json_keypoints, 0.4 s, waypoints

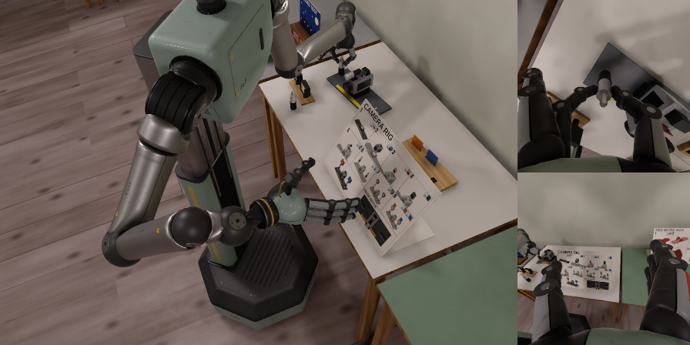R 419 -239 1309, 55 80 -23, 82 -57 0, 126, tips 0 -75 145, 23 74 147, 0 74 147, -23 74 147. L 169 678 874, -3 1 -100, 99 -13 -3, 16, tips 0 18 144, 23 -91 139, 0 -15 146, -23 -89 139. Base. Camera 584 -762 2082, -33 52 -79, 91 41 -11
{"right": {"points": [352.5, -334.9, 1336.2, 358.7, -197.1, 1309.4, 478.9, -280.2, 1308.7], "thumb": [0.0, -75.3, 145.1], "index": [23.0, 73.6, 146.7], "middle": [0.0, 73.6, 146.7], "ring": [-23.0, 73.6, 146.7]}, "left": {"points": [173.1, 676.7, 994.2, 186.9, 675.8, 873.7, 151.7, 680.3, 874.9], "thumb": [0.0, 18.0, 144.0], "index": [23.0, -90.6, 138.9], "middle": [0.0, -15.2, 145.7], "ring": [-23.0, -88.9, 139.2]}, "base": [0.0, 0.0, 0.000]}

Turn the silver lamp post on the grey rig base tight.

{"right": {"points": [352.2, -335.0, 1336.1, 358.5, -197.2, 1309.2, 478.7, -280.3, 1308.6]}, "left": {"points": [170.6, 674.0, 994.3, 174.4, 668.3, 874.0, 164.4, 686.7, 874.6], "thumb": [0.0, 2.6, 138.1], "index": [23.0, -86.2, 141.7], "middle": [0.0, 7.3, 135.7], "ring": [-23.0, -78.9, 144.7]}, "base": [0.5, 0.2, 0.001]}
